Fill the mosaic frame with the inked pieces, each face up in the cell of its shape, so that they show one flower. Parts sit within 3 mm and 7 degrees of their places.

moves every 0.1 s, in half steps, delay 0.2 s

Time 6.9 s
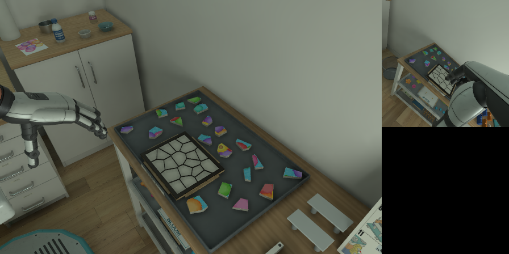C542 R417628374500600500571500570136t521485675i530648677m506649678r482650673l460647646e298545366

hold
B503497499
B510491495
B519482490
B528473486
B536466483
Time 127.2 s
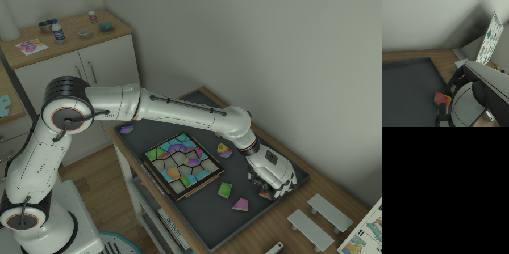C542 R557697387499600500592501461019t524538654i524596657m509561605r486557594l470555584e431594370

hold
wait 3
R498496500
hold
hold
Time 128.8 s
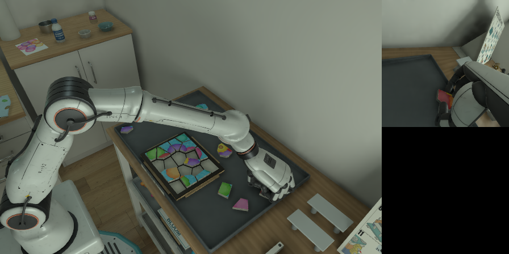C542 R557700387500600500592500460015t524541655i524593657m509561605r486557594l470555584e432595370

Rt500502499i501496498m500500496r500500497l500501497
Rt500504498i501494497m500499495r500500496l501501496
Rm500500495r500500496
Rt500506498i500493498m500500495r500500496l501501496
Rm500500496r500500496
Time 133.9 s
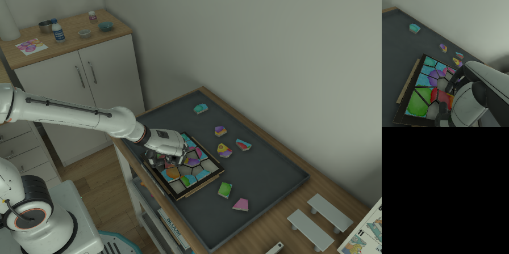C542 R475698417500600500594500535019t525539655i524593657m509564589r486561580l469560572e373579351

Rm500498510r500496505l501497504
Rm500497511r500497509l501497508
Rm500500508r500499507l500499505
R500498500m500500506r500500506
R500490500l501500502
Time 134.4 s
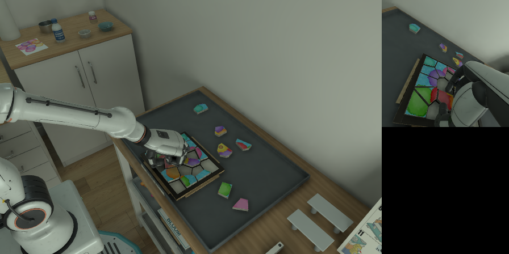C542 R475698417500600500594500535018t525538655i524594657m509561600r486558587l469556579e373579351

R500480500t499498500i499503500r500500503l501500502
R502470500t498492501i498508501m500500501r500500503l501500502
R510466502500498500500t495488511i497513511l500500503
R533472510500496498500t494490512i498509511
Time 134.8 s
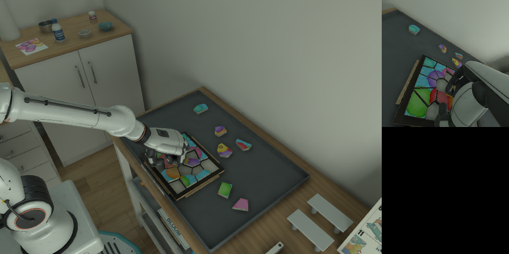C542 R475696417500600500594500535020t524537655i524596657m509562605r486558592l470556582e371579349

R559482520500494498500t497496508i499505508
R586494529502490499500t501499503i500501502
R605498535503488495500
R612500537504488493500
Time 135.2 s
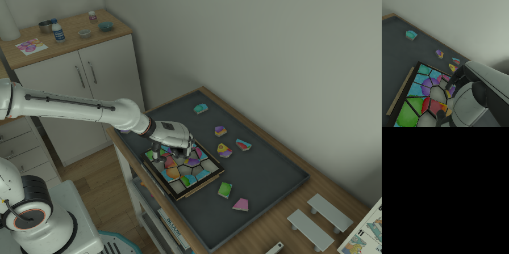C542 R484690420501600500592499539038t519526667i521608669m509562605r486558594l469556584e380578355

R616498538504488493500t501499500
R615498536504488493500
R607498536504488491500t500499500
R586502529504490491500
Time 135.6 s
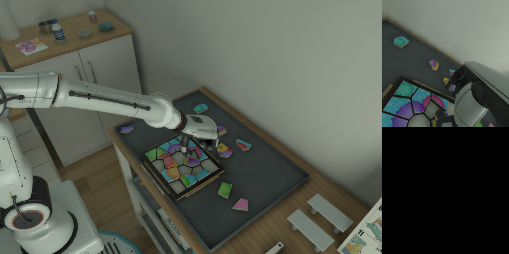C542 R508691428503600502588496547038t522525668i521608669m509562605r486558594l469556584e400580366

R561506519504494493500
R535508510
R511506505503500497500
R500502500
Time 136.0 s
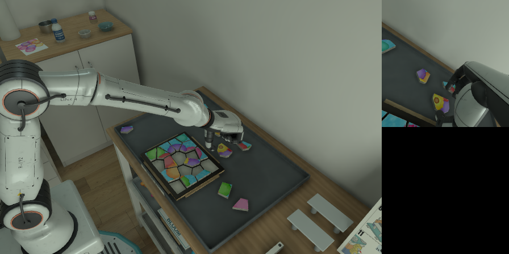C542 R526692434506600504585493553039t521525668i521608669m509562605r486558594l469556584e412584371

hold
hold
hold
hold
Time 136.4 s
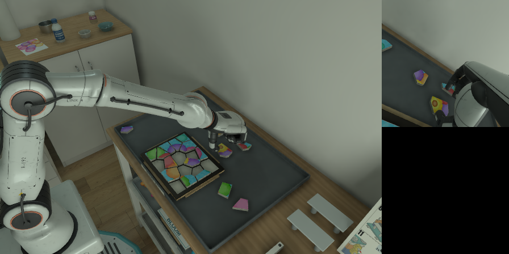C542 R526693434508600504585491553039t521525668i521608669m509562605r486558594l469556584e413584371

R498498500
R496498499
hold
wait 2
R498504500
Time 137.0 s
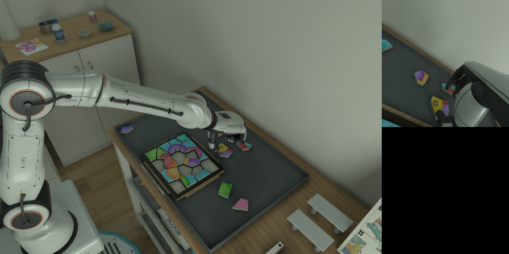C542 R526693434508600504585491553039t521525668i521608669m509562605r486558594l469556584e412584371

R499510498
R499514498
R499512498
R498508500
hold
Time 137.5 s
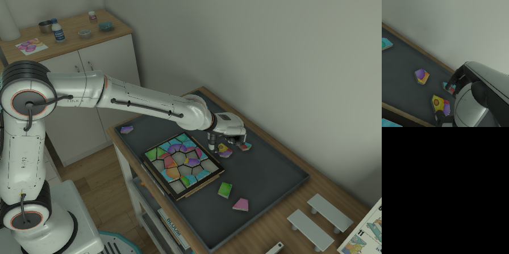C542 R526695434508600504585491553039t521525668i521608669m509562605r486558594l469556584e413585371

R502498500
R506498501
R510498502
R510496502
